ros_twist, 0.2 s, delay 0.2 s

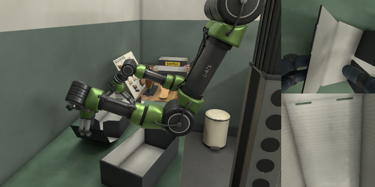R 564 -146 75, 0 0 -100, -100 5 0, 126, tips 0 -106 124, 12 102 129, -12 103 128. L 584 160 93, 11 -20 -97, 11 -97 21, 40, tips 0 29 129, 12 -27 131, -12 -28 131. Base. Camera 186 905 552, 22 -92 -34, -97 -23 0

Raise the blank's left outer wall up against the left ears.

right_twist: {linear: {x: 0.000, y: 0.000, z: 0.000}, angular: {x: 0.00, y: 0.00, z: 0.00}}
right_gripper: {position: 0.126}
right_thumb: {thumb_x: 0.000, thumb_y: 0.006, thumb_z: 0.006}
right_index: {index_x: 0.000, index_y: 0.000, index_z: 0.000}
right_middle: {middle_x: 0.000, middle_y: 0.000, middle_z: 0.000}
left_twist: {linear: {x: -0.011, y: -0.215, z: 0.061}, angular: {x: 0.15, y: -0.10, z: 0.00}}
left_gripper: {position: 0.039}
left_thumb: {thumb_x: 0.000, thumb_y: 0.000, thumb_z: 0.000}
left_index: {index_x: 0.000, index_y: 0.000, index_z: 0.000}
left_middle: {middle_x: 0.000, middle_y: 0.000, middle_z: 0.000}
cmd_vel: {linear: {x: 0.000, y: 0.000}, angular: {z: 0.00}}
